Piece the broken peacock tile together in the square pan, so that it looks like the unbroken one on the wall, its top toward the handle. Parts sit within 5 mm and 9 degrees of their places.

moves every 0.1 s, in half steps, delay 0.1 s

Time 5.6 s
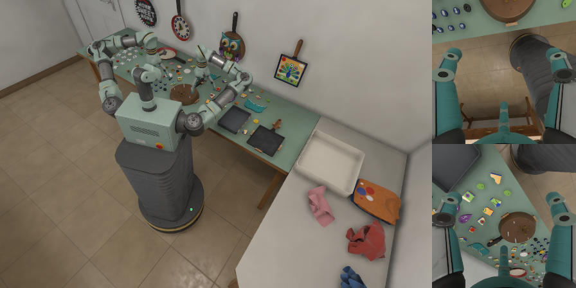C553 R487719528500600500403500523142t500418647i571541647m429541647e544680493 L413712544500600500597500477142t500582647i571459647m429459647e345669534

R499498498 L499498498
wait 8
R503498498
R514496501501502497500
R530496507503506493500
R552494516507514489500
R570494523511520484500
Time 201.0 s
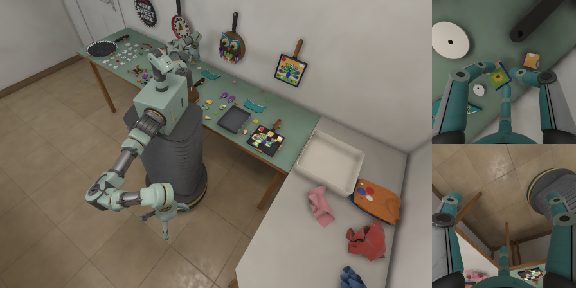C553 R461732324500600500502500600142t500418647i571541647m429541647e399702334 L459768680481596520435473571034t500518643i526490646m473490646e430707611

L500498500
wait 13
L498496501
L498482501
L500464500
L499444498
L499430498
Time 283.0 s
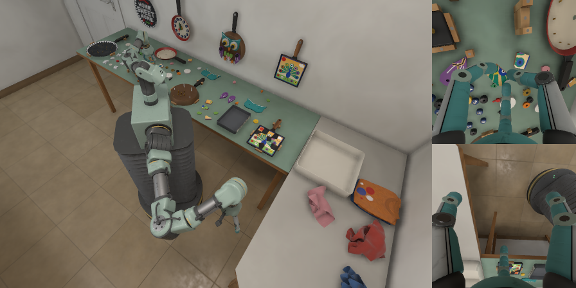C553 R524732329500600500452500588142t500418647i571541647m429541647e464702307 L379757658506596527521472594027t500514642i524492646m477492646e365707573

L612474449500518500500e489504490
L616488448500518500500
L610496450500518500500
L597500455499516498500
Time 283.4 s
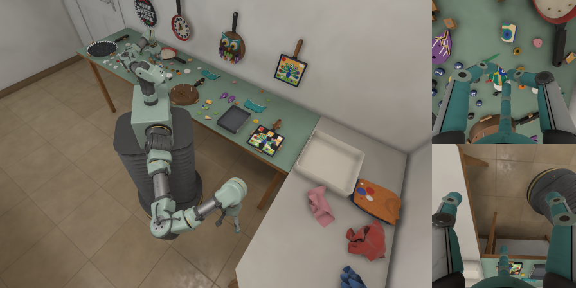C553 R524732329500600500452500588142t500418647i571541647m429541647e464702307 L396752650509596527530472591027t500514642i524492646m477492646e363707571

L584498461499516498500
L566498470499512498500e514508512
L549498477
L528498488
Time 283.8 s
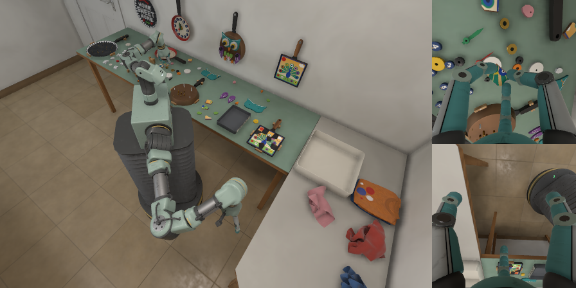C553 R524732329500600500452500588142t500418647i571541647m429541647e464702307 L413752643511596525539472588027t500514642i524492646m477492646e365708573

hold
hold
hold
hold
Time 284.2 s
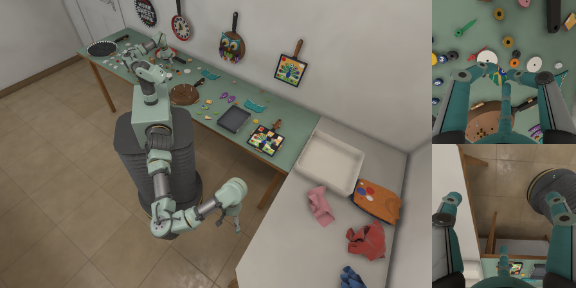C553 R524732329500600500452500588142t500418647i571541647m429541647e464702307 L416752642512596525540472587027t500514642i524492646m477492646e366708573

L499498498
L499498498500502500500
hold
B501499501
B503494503
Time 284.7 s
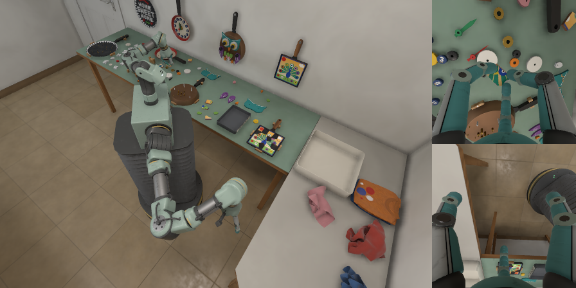C553 R524732329500600500452500588142t500418647i571541647m429541647e464702307 L416752642512596525541472587027t500514642i524492646m477492646e366708573

B506485507
B511474511
B515465515
B519456518
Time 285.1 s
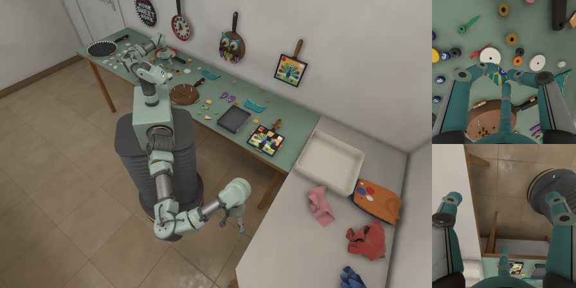C553 R530731326500600500450500587142t500418647i571541647m429541647e474703300 L415753635512596525538473588027t500514642i524492646m477492646e368708563

B523449522
B526444525
B527440527
B528438527
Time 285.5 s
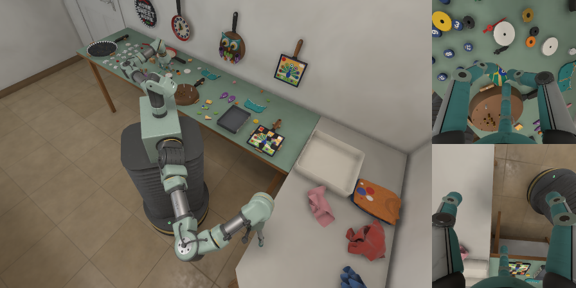C553 R549732314500600500445500584142t500418647i571541647m429541647e492702288 L417752617510596526533472590027t500514642i524492646m477492646e372708545

B529436528
B529437528
B528438528
B526442526
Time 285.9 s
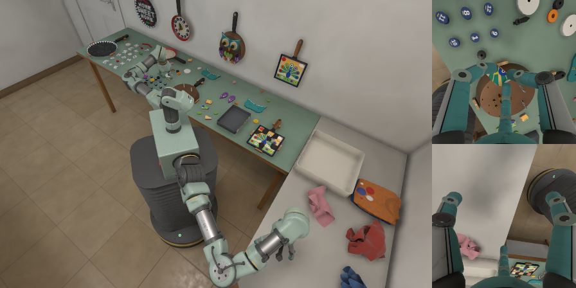C553 R580732300500600500438500578142t500418647i571541647m429541647e529702266 L421752589507596527525472593027t500514642i524492646m477492646e384708511

B524447523
B521454520
B517461517
B513470514
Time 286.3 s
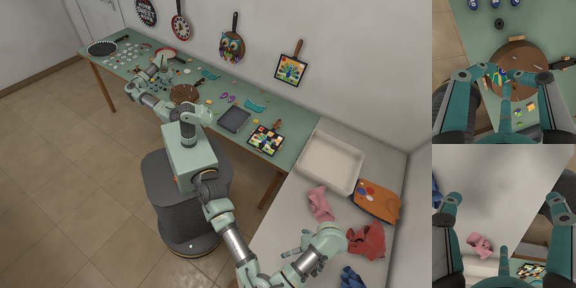C553 R604733291500600500433499574142t500418647i571541647m429541647e552702255 L426752570505596527519472594027t500514642i524492646m477492646e393708490

B509479509
B505489505
hold
hold
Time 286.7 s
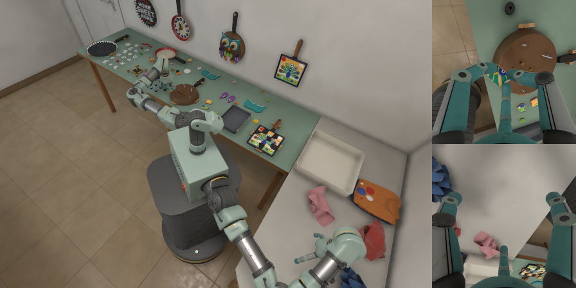C553 R612732288500600500431499573142t500418647i571541647m429541647e559702252 L427752563505596527517472595027t500514642i524492646m477492646e396708484

hold
hold
hold
hold
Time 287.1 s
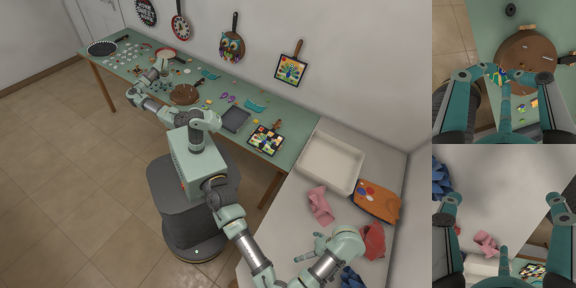C553 R611732289500600500431500573142t500418647i571541647m429541647e559702252 L426752564505596527517472595027t500514642i524492646m477492646e396708484

hold
hold
hold
hold
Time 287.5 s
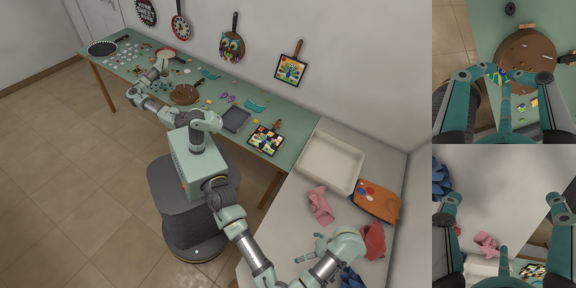C553 R611732289500600500431500573142t500418647i571541647m429541647e559702252 L427752563505596527517472595027t500514642i524492646m477492646e396708484

hold
hold
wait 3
L512498493500498500500
L529498482500494500500
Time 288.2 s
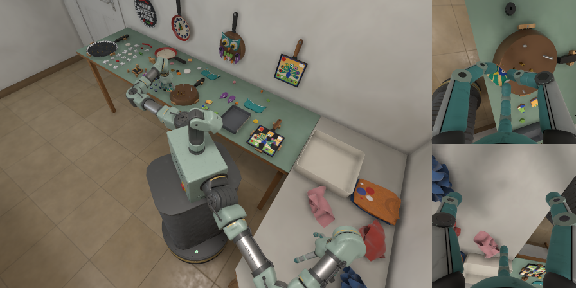C553 R611732289500600500431500573142t500418647i571541647m429541647e559702252 L427752563505596527517472595027t500514642i524492646m477492646e396708484

L551498472497490499500
L567498464497484499500
L587498454496480498500e513502518
L603498447496476498500e520504525
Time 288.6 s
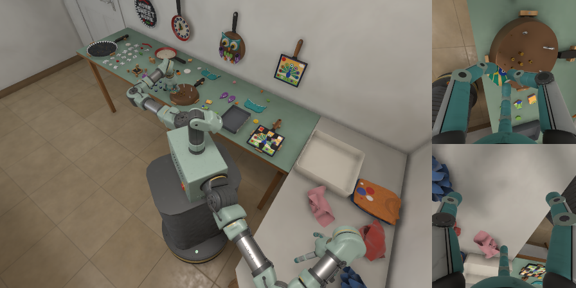C553 R611732289500600500431500573142t500418647i571541647m429541647e559702252 L437752558503596526510474596027t500514642i524492646m477492646e396708485

L619496438496474498500t500500501e533506539
L628496434496474498500e544500550
L634498431496474498500e554498558
L634498431496474500500e570494570
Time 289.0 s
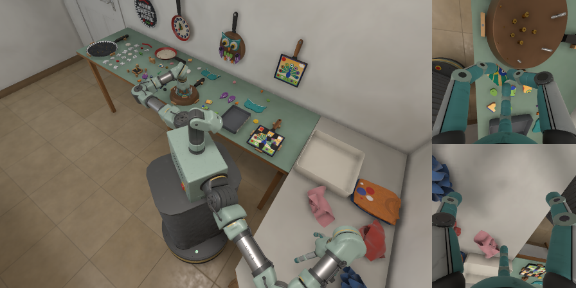C553 R611732289500600500431500573142t500418647i571541647m429541647e559702252 L461752546500597524492476597027t500514643i524492646m477492646e404709494

L632496429496472500500
L634498431497472499500
L634498431496472498500
L634498431496474498500
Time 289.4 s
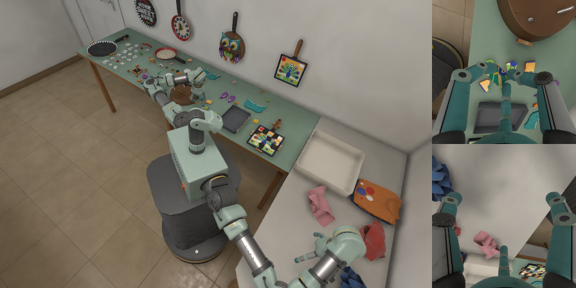C553 R611732289500600500431500573142t500418647i571541647m429541647e559702252 L483752535496597523478477595027t500514643i524492646m477492646e415707504

L632496429497474499500
L632498429497474499500
L632498429497472499500
L632498432499472498500
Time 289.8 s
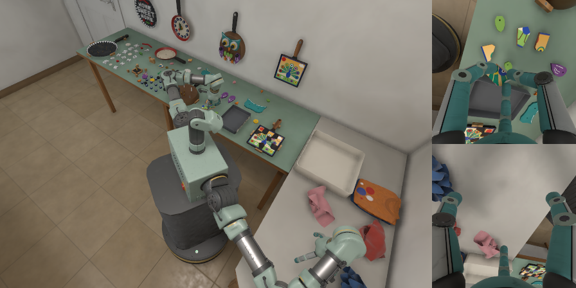C553 R611732289500600500431500573142t500418647i571541647m429541647e559702252 L507752522492598520463478590027t500514643i524492646m477492646e439700517

L634496431499472498500
L634498431499474498500e667480509
L634498431497474499500e664486497
L632498432500474500500e665488482
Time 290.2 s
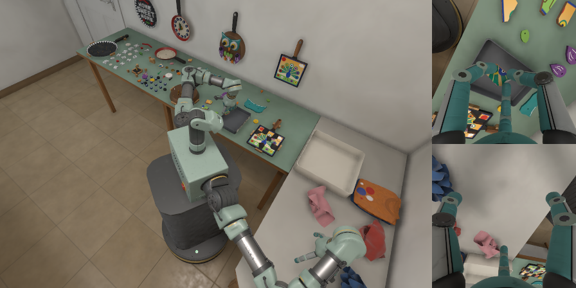C553 R612732289500600500431500573142t500418647i571541647m429541647e559703252 L532752510489598518448479583027t500514643i524492646m477492646e468696522

L632496432500472500500
L631498430500472500500
L632498432500474500500
L632498432500474500500
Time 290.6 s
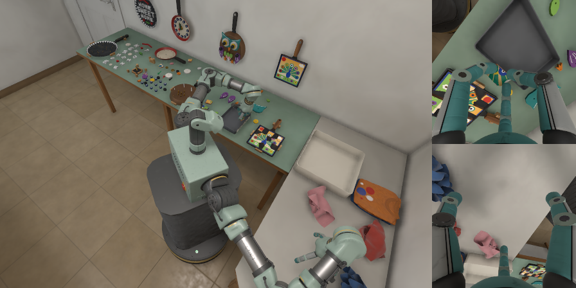C553 R612732289500600500431500573142t500418647i571541647m429541647e559703252 L556752498485598516434478572027t500514643i524492646m477492646e497694518

L632498432502474499500
L632498432502474499500
L632504432502474499500
L627514435500474500500
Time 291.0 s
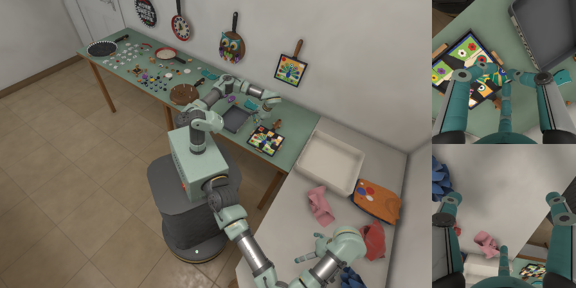C553 R612732289500600500431500573142t500418647i571541647m429541647e559703252 L581752485482597514424477560027t500514643i524492646m477492646e523695505

L607538445503474501500
L582562458503474501500
L551578476503476501500
L526576489502480499500
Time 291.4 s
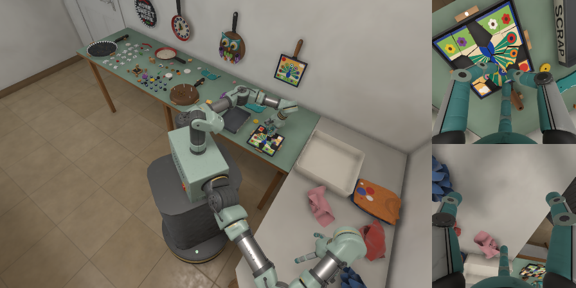C553 R612732289500600500431500573142t500418647i571541647m429541647e559703252 L601762474478597511414475545027t500514643i524492646m477492646e545701483

L508562498502486499500
L500544500502490499500
L498524501
hold
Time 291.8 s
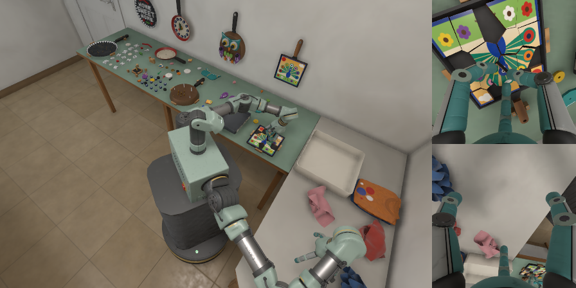C553 R612732289500600500431500573142t500418647i571541647m429541647e559703252 L603772474477597510411474538027t500514643i524492646m477492646e547708480

hold
hold
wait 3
L495496503
hold
